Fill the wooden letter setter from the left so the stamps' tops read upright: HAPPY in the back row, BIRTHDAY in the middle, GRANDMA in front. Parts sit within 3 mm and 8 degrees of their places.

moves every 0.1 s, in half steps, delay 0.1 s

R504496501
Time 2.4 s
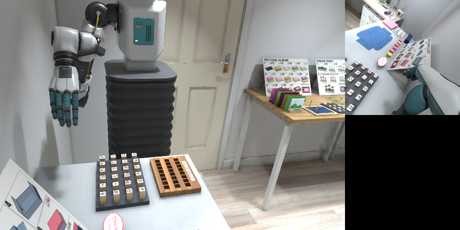C524 R431577419500600500528500404096t515488623i521606624m504606625r487607622l472604602e408588490

R504492501
R504478501e491480501
R502464501e492464503
R502456501e492454505
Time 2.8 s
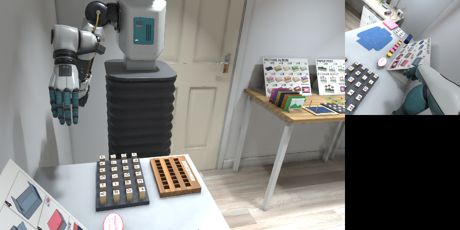C524 R431576419500600500528500404096t515488623i521606624m504606625r487607622l472604602e408588490

R503468503e493466506
R503486503
hold
R502500501
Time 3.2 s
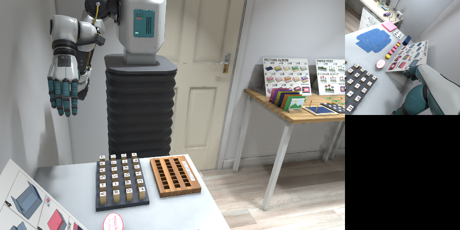C524 R431569419500600500528500404096t515488623i521606624m504606625r487607622l472604602e408581490

hold
hold
hold
Rm500498500
Ri498500500m500481499r500489501l500498501
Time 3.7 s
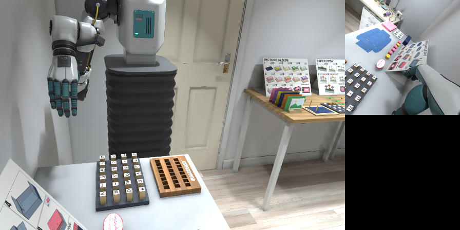C524 R431569419500600500528500404096t515488623i521606624m504606625r487607622l472604602e408581490

Ri496500500m500456485r500458494l502476507
Ri495500500m502446462r502437467l506446496
Rm502461457r503451448l507440468
Ri498500500m502484470r502479458l505463455
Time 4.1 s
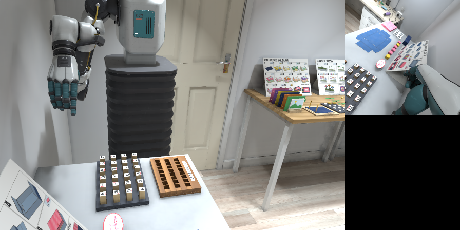C524 R431569419500600500528500404080t515488623i517606624m504560608r488560612l474575609e408581490

Rl501490466
Rm500499494
Rm500500496r500500498l500502495
Rr500500498l500501497 B499504504
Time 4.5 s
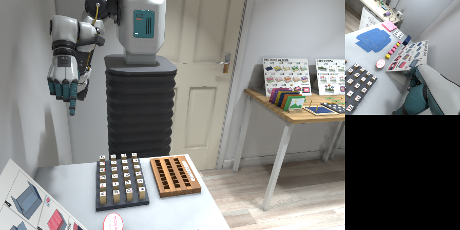C524 R431569419500600500528500404072t515488623i515605624m506544578r490539571l478538564e408581490

Rr500500498l501500498 B497513515
Rr500500498 B495525530
Rr500500498 B492536543
B489546553
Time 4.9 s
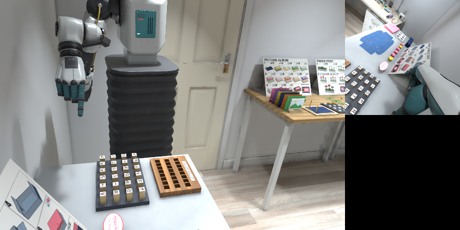C524 R439570419501600500532500405072t515488623i515606624m506544575r490539568l479539560e416581490

Rr500501499 B488550558
B488550559
B488548556
B490540547
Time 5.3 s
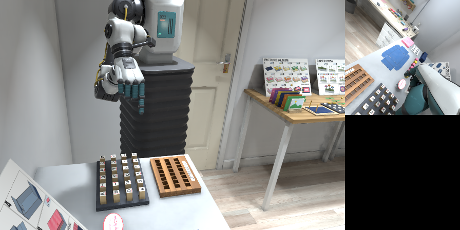C524 R480569428500600500547500412072t515488623i515606624m506544575r490540567l479539560e443581493

B493530536
B496519523
hold
hold
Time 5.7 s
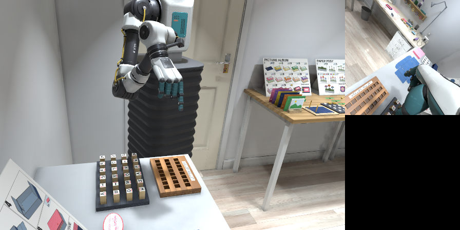C524 R504569437500600500556500417072t515488623i515606624m506544575r490540567l479539560e458581497

hold
hold
hold
hold
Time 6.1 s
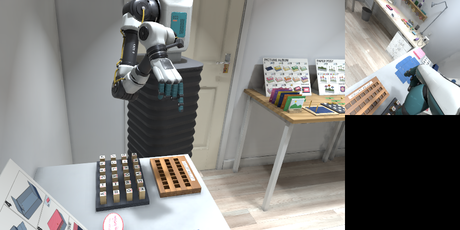C524 R502570436500600500556500417072t515488623i515606624m506544575r490540567l479539560e458581497

hold
hold
hold
hold
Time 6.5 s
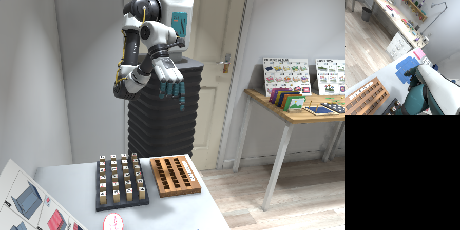C524 R503569437500600500556500417072t515488623i515606624m506544575r490540567l479539560e459581497

E487501
E461504
R505496504 E426507
E393510
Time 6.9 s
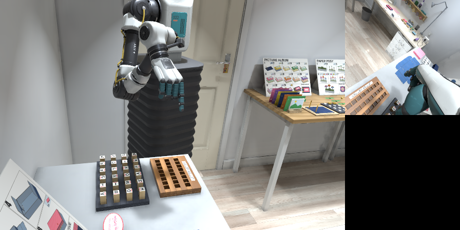C524 R503569436500600500556500417072t515488623i515606624m506544575r490540567l479539560e459581497

E373511
E366512
E377511
E402509
